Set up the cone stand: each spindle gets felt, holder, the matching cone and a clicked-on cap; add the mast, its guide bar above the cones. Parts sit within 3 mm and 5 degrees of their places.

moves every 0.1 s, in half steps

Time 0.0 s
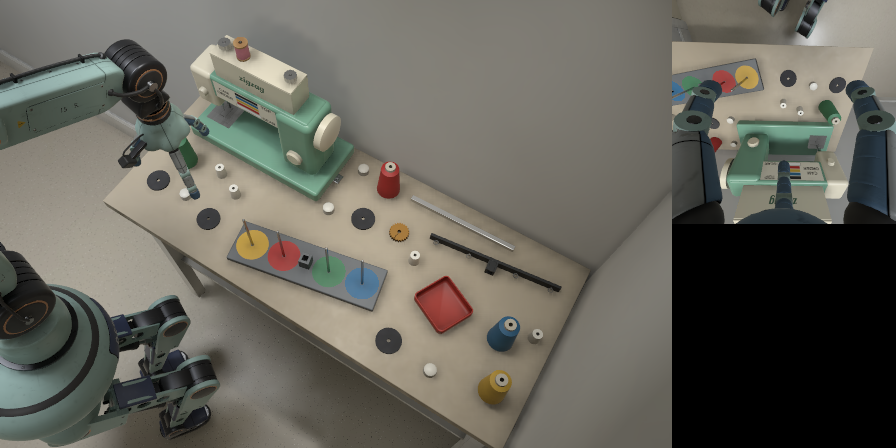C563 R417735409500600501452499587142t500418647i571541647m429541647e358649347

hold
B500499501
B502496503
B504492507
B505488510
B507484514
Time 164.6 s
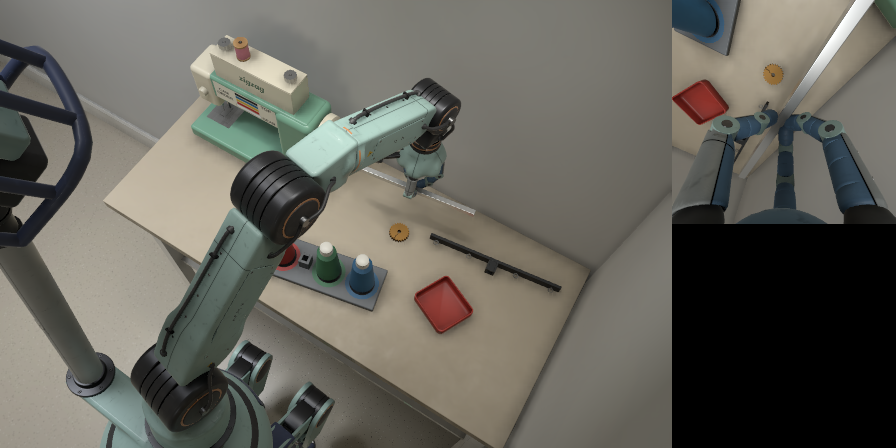C563 R531762410498600498543502590006t500484645i505506644m495506643e472674353

R446462488502506494500
R460494492503508499500
R480506496
hold
hold
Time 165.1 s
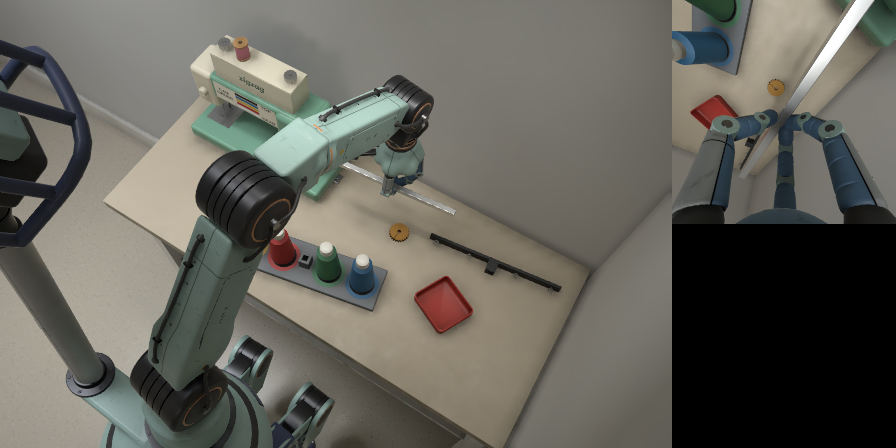C563 R522758409500600500547500588006t500484645i505506644m495506643e465667348

hold
B497502500
B488506500
B476512500
B464519500
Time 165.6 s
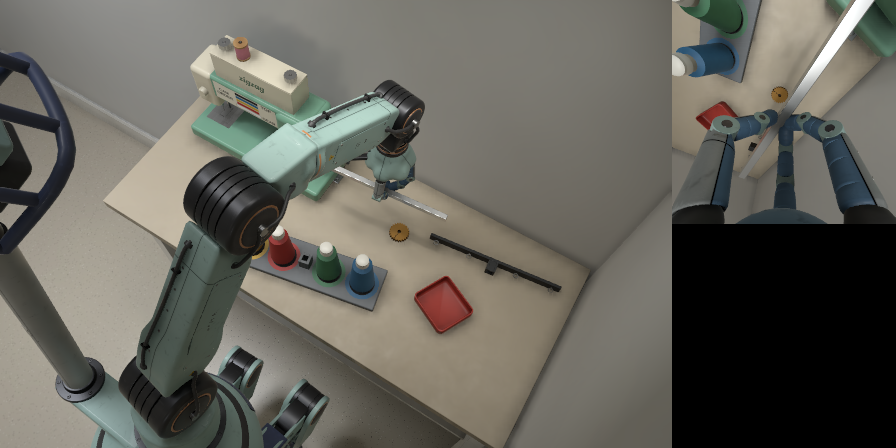C563 R516758405500600500547500588006t500484645i505506644m495506643e460667346

B455524500
B449527501
B447528501
B447528500
B452525500
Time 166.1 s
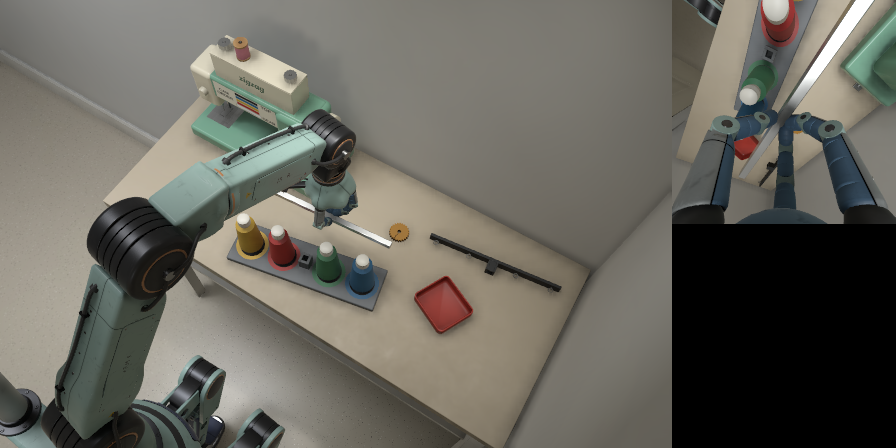C563 R487758390500600500547500588006t500484645i505506644m495506643e433667331

B459521500
B468516500
B481510500
B493504500
hold
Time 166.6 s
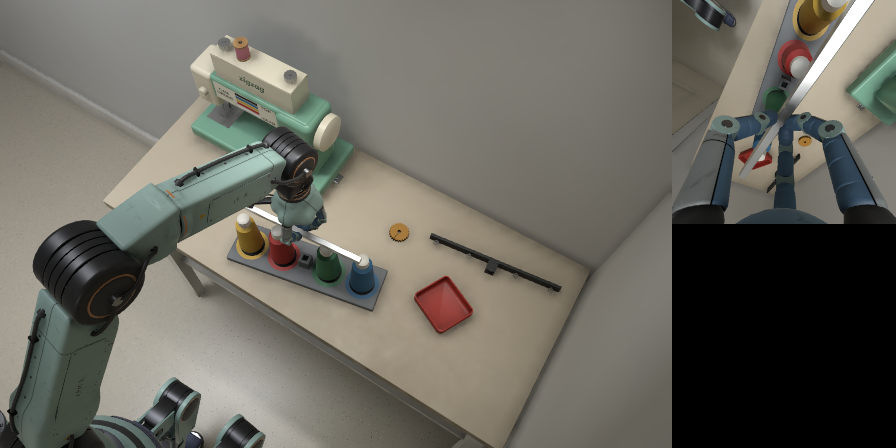C563 R476758383500600500547500588006t500484645i505506644m495506643e418667323

hold
hold
hold
hold
hold
R500478500504502502500
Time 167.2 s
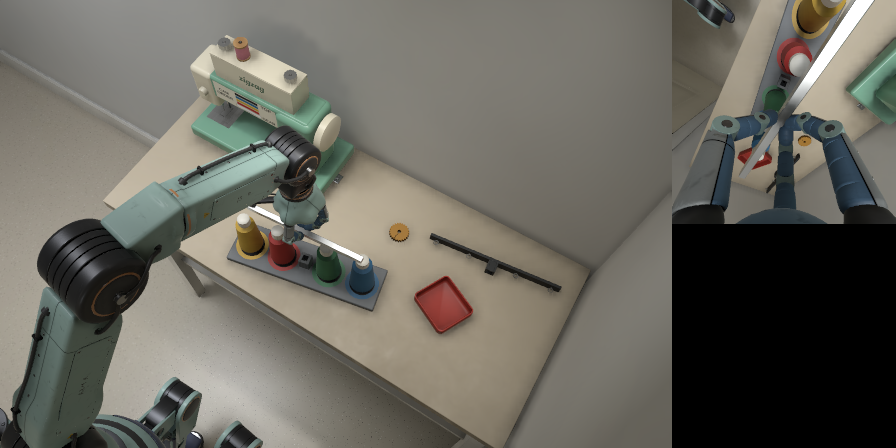C563 R476758383500600500547500588006t500484645i505506644m495506643e419667323

R502456501511506505500
R503452497525514513500
R503462497539522521500
R500472496546526526500
R496482494548526525500
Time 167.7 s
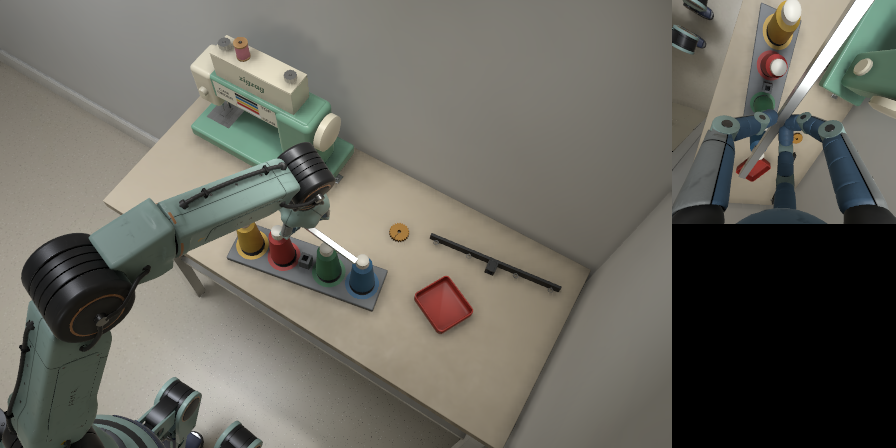C563 R476747384489596527561485578006t500484645i505506644m495506643e417662315

R496488494550526525500
R496490494549528523500
R496494494547530522500
R493496495547532522500
R494498493545534521500
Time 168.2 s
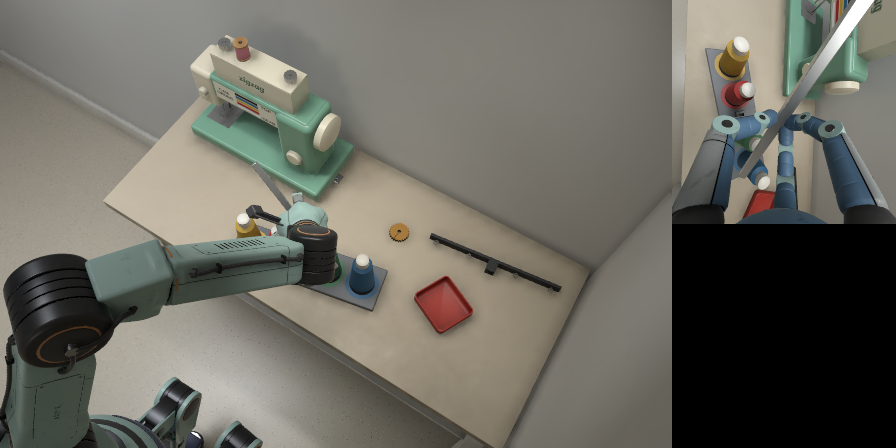C563 R475744383485570569583471547006t500484645i505506644m495506643e415658307

R496498494543536521500
R496500494543538521500
R495502496543538521500
R496502494542540520500
R498504495542540520500
